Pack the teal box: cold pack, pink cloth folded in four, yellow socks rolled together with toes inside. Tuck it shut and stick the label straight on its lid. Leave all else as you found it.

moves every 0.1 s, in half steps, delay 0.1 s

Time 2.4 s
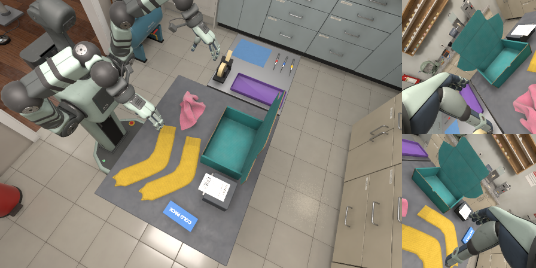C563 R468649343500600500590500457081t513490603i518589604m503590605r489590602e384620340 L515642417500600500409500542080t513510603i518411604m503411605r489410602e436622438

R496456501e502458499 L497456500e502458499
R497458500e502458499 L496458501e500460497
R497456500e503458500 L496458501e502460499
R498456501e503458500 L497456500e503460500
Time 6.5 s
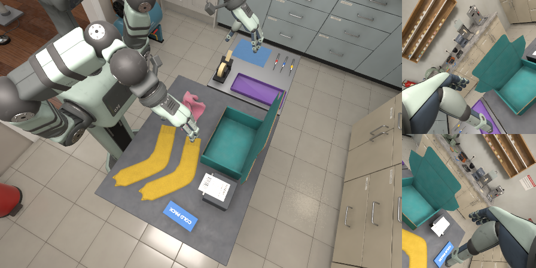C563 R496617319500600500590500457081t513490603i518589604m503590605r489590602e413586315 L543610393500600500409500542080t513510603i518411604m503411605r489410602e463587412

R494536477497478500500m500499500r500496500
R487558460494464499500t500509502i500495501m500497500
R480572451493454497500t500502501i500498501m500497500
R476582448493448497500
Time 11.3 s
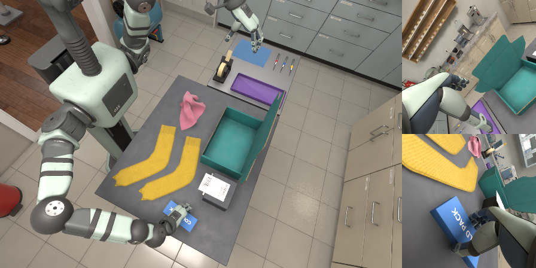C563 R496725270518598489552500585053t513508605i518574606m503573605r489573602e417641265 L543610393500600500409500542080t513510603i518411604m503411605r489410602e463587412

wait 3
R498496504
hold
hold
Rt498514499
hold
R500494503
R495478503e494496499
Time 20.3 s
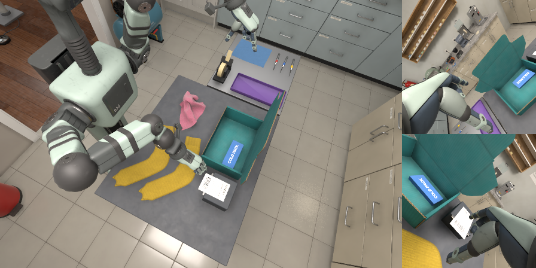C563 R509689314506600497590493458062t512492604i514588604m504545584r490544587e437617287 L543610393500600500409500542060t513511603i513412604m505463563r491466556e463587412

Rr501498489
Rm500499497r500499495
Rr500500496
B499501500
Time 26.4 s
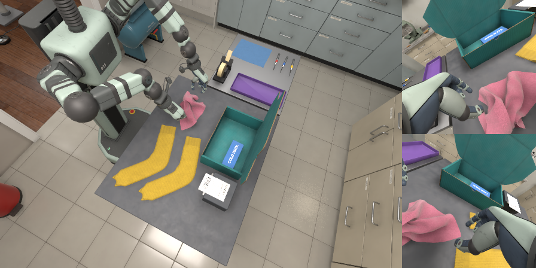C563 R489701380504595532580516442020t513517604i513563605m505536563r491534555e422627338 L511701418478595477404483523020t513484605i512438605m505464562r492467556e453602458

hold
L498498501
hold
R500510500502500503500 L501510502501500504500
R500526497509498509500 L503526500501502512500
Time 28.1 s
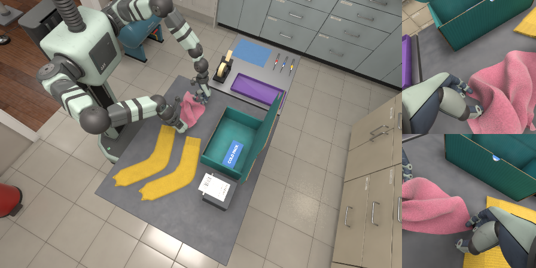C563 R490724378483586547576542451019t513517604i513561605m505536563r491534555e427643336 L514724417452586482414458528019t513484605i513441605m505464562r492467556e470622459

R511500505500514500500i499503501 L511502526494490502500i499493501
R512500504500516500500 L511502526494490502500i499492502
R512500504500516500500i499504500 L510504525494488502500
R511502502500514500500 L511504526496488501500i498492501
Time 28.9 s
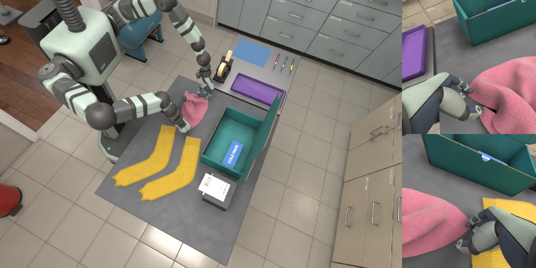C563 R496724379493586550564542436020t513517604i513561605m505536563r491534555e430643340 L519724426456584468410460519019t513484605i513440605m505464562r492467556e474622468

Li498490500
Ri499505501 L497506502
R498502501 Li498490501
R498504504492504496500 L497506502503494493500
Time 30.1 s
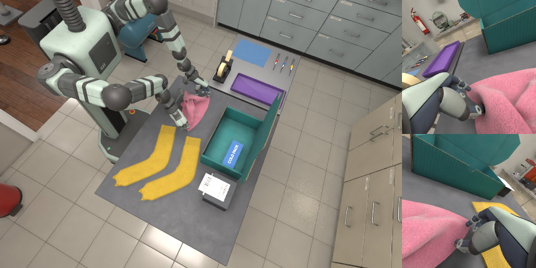C563 R497726381524596515552500414021t513517604i513564605m505536563r491534555e440641358 L518725426503592462400500491024t513484605i511431606m505464562r492467556e466618456

Rt500505500i500495500m500500499r500500499e502492510 L497504500t500491499i502512499m500500497r500500497
Rt500509499i501490499m500500497r500500497
Lt500494499i501508499m500500497r500500498
Rt500507498i501492499m500500497 Lt500494499i500506499m500500497r500500498
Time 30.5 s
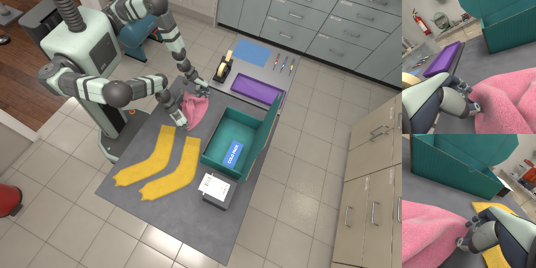C563 R497726381524596514552500414013t514522604i513559605m505536561r491534554e441639360 L518726426504593462400500491011t514476604i514441605m505463560r492466553e466618455

R497504502t499506499m500500497r500500498 L494500499i500505499r500500498
R495504503i500496499r500500498 L494500499t500496499m500500497r500500498
Rt500504500i500497500m500500497r500500498 L494500499t500497500i500503500r500500498
Ri500497500r500500498 Lt499500500i500500501m500500497r500500498
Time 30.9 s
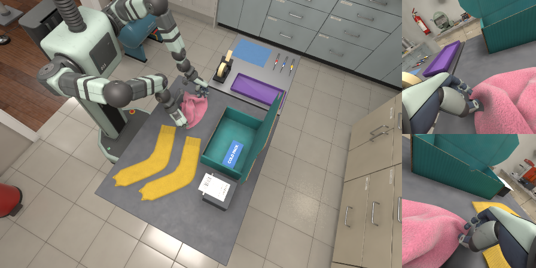C563 R497726382524596515552500414004t514528603i514553603m505536557r491534551e441639360 L518726426503593462400500491003t514471603i514447604m505463556r492466551e466618455

R497502502t499503500m500500497r500501498 Lt499500500m500499498r500499498
Ri500497500r500501498 L494500499t500498500i500502500
R497502502t499503500i500497500m500501498r500501498 Lt500497499i500503499
Rt500503499 Lt500496499i500504499r500499499
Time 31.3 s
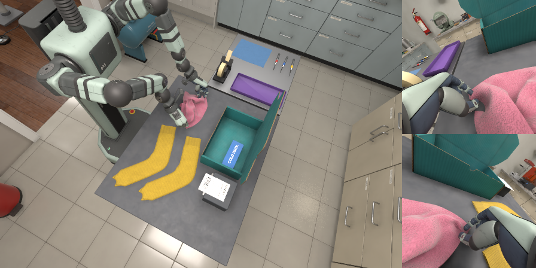C563 R497726382524596515552500414000t514531603i514550604m505536554r491535549e441639360 L517726426503593462400500491002t513470603i514448604m505463554r492465549e465618455

R496504501t500503499i500497499m500501499r500501499 L497500500m500500499
Rt499504499i500496499r500501499 Lt500498500i500502500r500499499
hold
R497502502 Lt500498500i500502500
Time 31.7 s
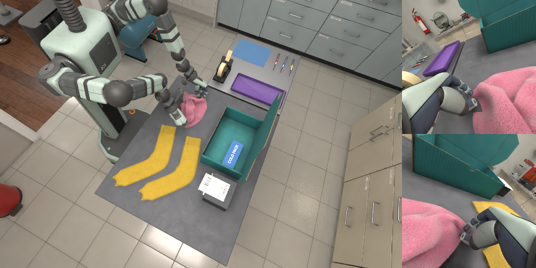C563 R496726382524596515552500414000t514532603i514549604m505537553r491536547e441639360 L517726426503593462400500491000t513466602i514451604m505463553r492464547e465618455

hold
Lt500498500i500502500
Lt500498500i500502500
R496498501 L497494500i500503499
R496488501 L497484500t500497499
R498472501e495468511 L498470501t500497499i500503499
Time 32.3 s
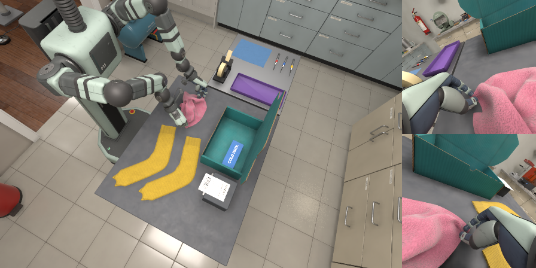C563 R496726382524596514552500414000t514532603i513549604m505537553r491536547e441639361 L517725426503593462400500491000t513465603i514452604m505463553r492464547e465618455

R498456501t500503499e491456511 L498456501
R497454502i500498500 L497456502
R496464501 L496464501
R497478500 L497478500
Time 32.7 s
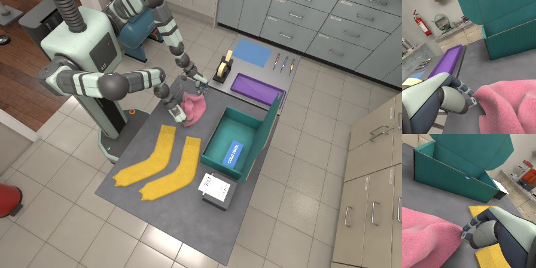C563 R496718382524596515552500414000t513535602i514547604m505537553r491536547e439632362 L517717426503593462400500491000t513465602i514452604m505463553r492464547e462612456

Rt500502500i500497499
R500498500
Rt500503500 L500500500
hold
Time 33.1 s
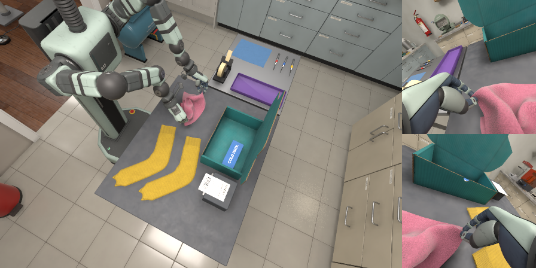C563 R496716382524596515552500414000t513535603i514546604m505537553r491536547e438630361 L517716426503593462400499491000t513465602i514452604m505463553r492464547e460610457

Rt500503499i500497499
hold
Rt499497502i499504502m500499510r500498509
Rt500499502i500501502
Rt500501501r500499507
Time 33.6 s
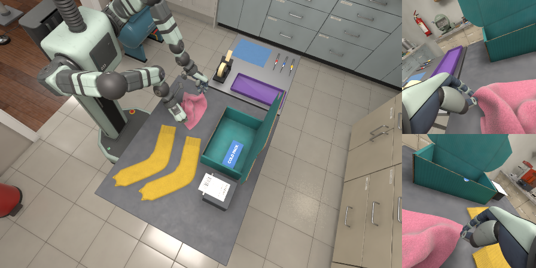C563 R496716382524596515552500414000t513535603i514546604m505537555r491535549e438630361 L517716426503593462400500491000t513465602i514452604m505463553r492464547e460610457

Rt500497500i500501500m500500502
R498500501t500491500i499505500
R500502500t500488500i499509500
R500504500500498500500t500487500i499511500
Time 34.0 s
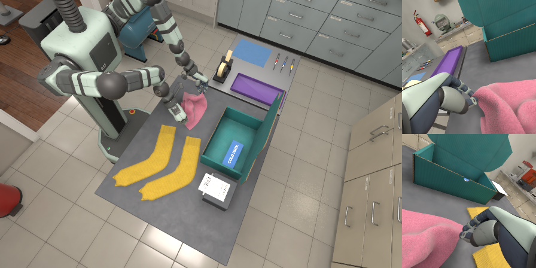C563 R496716382524596515552500414000t513532604i513549605m505536562r491534556e438630362 L517716426503593462400500491000t513465602i514452604m505463553r492464547e460610457

R501506502t500488500i500512500
R501508502500496500500t500490500i500509500
R501510502m500501500
R501510502499496498500
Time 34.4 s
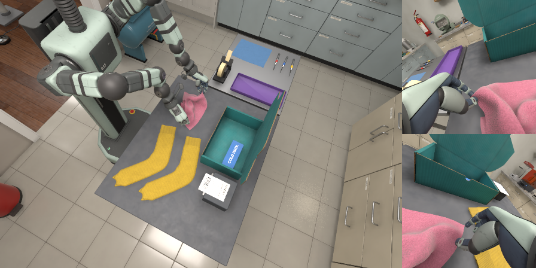C563 R497718382523596515553500415019t512517604i513562605m505536562r491534556e439631361 L517716426503593462400500491000t513465602i514452604m505463553r492464547e460610457

R502510503499496498500i500501500
R502510503500496500500
R501508502
R500504500
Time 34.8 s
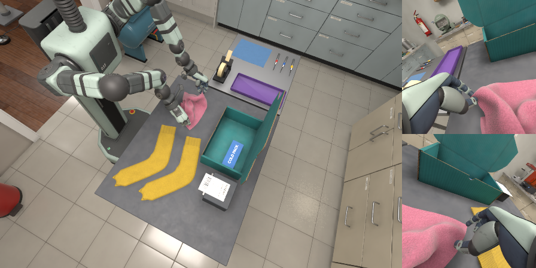C563 R498720383523596515555500417024t512514604i513564605m505537562r491534556e439633362 L517716426503593462400500491000t513465602i514452604m505463553r492464547e460610457

R500504500500498500500
R500510500
R498518501
R498524501
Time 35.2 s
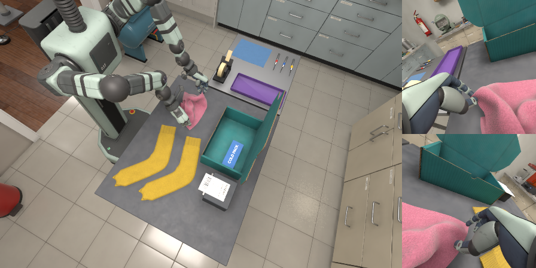C563 R498722383523596516556500417024t512514604i513564605m505537562r491534556e440634361 L517716426503593462400500491000t513465602i514452604m505463553r492464547e460610457

R498524501
R497514500
R496506501
hold
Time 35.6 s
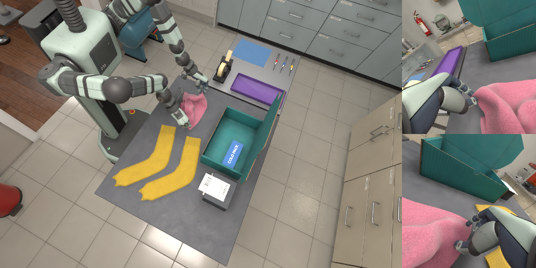C563 R498726383523596516556500417024t513514604i513564605m505537562r491534556e441636362 L517715426503593462400500491000t513465602i514452604m505463553r492464547e460610457

Rt500501500i500499500
Rt500503500i500498500
Rt500507499i500493499m500500498r500500498
Rt500509499i500491499m500500497
R497506502t500508499i500492499r500500497
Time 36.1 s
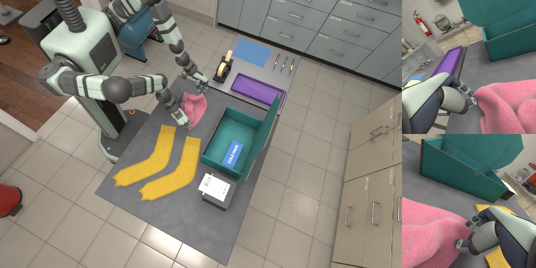C563 R498726383523596516556500417019t513518604i513561605m505537561r491534555e441636362 L517716426503593462400500491000t513465602i514452604m505463553r492464547e460610457

Rt500507499i501494499m500500497
R494504502t500506499i501495499r500500498
Ri500496500m500500497r500500498
Rt499503500r500500498
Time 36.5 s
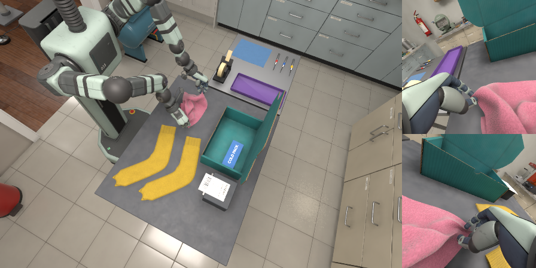C563 R498726383523596516556500417007t514526603i514553604m506537558r491534552e441636362 L517716426503593462400500491000t513465602i514452604m505463553r492464547e460610457

R497502502t499503500i500497500m500500497r500500498
Rt499503500r500501498
Rt500504500i500497500m500500498r500501498
Rm500501498r500501498
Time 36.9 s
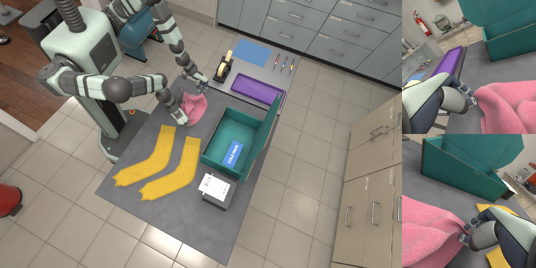C563 R498726383523596516556500417002t514529603i514550604m506537554r491535549e441636362 L517716426503593462400500491000t513465602i514452604m505463553r492464547e460610457

R496504501t500503499i500497499r500501498
Rt499504499i500496499
R495504503
R495502503
hold
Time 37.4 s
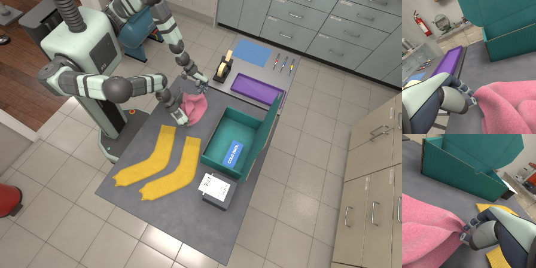C563 R498726384523596516556500417000t513532602i514548604m506538553r491536547e441636363 L517716426503593462400500491000t513465602i514452604m505463553r492464547e460610457

R494502502t500502500i500497500
hold
Rt500503499i500496499
R497504502t500504499
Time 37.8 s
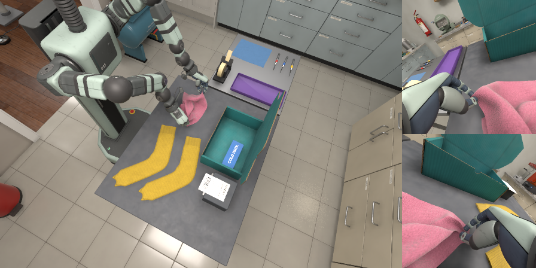C563 R498726384523596516556500417000t513532603i514548604m506538553r491536547e441636363 L517716426503593462400500491000t513465602i514452604m505463553r492464547e460610457

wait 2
Ri501496499
R497498500
R497490500
R498476501
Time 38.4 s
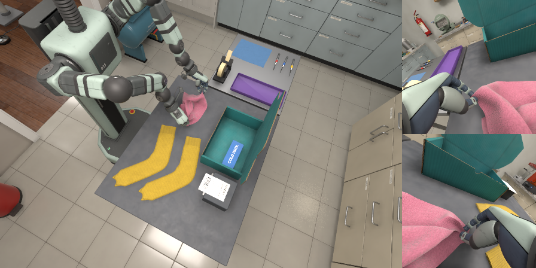C563 R497726384523596516556500417000t513533603i514547604m506538553r491536547e441636363 L517716426503593462400500491000t513465602i514452604m505463553r492464547e460610457

R497458502i500496499
R496454501
R497462500
R497476500t501504499
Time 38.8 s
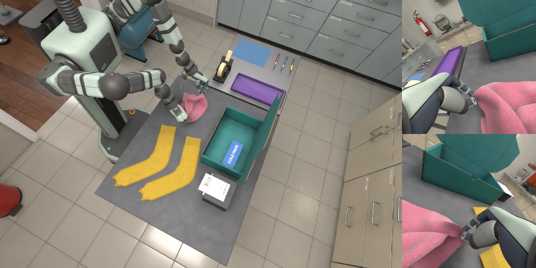C563 R497719384523596516556500417000t513533603i514546604m506538553r491536547e439631362 L517716426503593462400500491000t513465602i514452604m505463553r492464547e460610457

hold
hold
Ri501495498
R498498501
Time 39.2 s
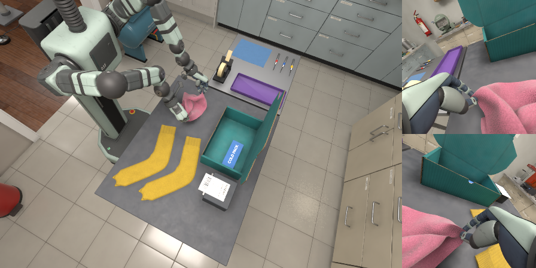C563 R497716384523596516556500417000t513534603i514546604m506538553r491536547e438629362 L517716426503593462400500491000t513465602i514452604m505463553r492464547e460610457

R498490501498496501500 L498490501503504498500
R499474498497488502500 L502474503506512498500
R501452494495478503500e479476473 L506452508512522499500
R503428490493466507500 L511430512519532499500
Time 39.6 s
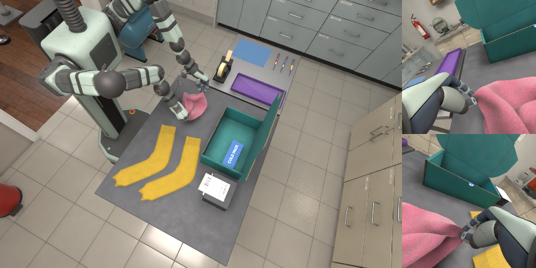C563 R498713384520597515561500421000t513534603i514546604m506538553r491536547e437628361 L518712426502594465400500497000t513465602i514452604m505463553r492464547e459608458

R505414489491458509500 L514414510522540497500e466458521
R506404488490458507500 L516406508522542497500
R511402488489462505500 L519404506519536496500
R516404489490470502500 L522406504514528492500
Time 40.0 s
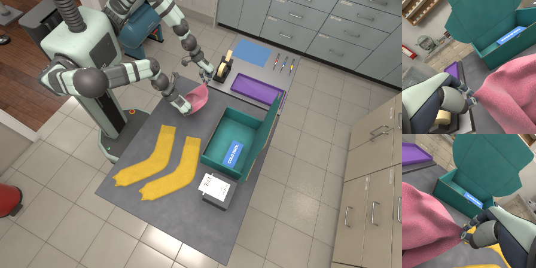C563 R499695381511599513581499441000t513533603i514546604m506538553r491536547e428618354 L521695429496598481403501524000t513465602i514452604m505463553r492464547e452599463

R523404491490478497500 L526406499508522490500
R526408492491486494500 L527408493502514489500
R529408489491490491500 L528410490501508487500
R529410489491492491500e489480512 L529412489499506488500
